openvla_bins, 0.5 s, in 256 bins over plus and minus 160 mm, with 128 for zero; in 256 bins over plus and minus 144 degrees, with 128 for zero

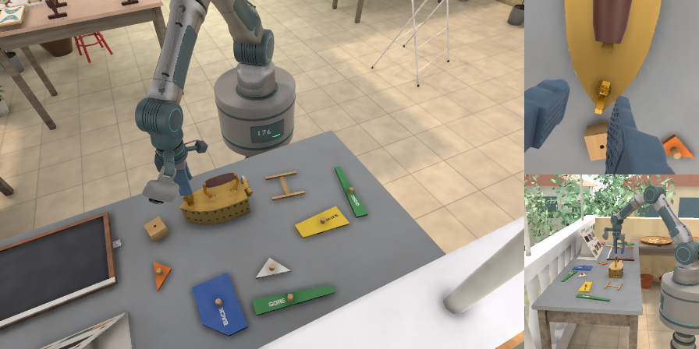R -210 43 829, 3 67 75, 19 73 -66, 37. Base. Camera 793, -4 -66 -75

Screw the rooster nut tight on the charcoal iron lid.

138 65 114 115 125 131 169 128 128 128
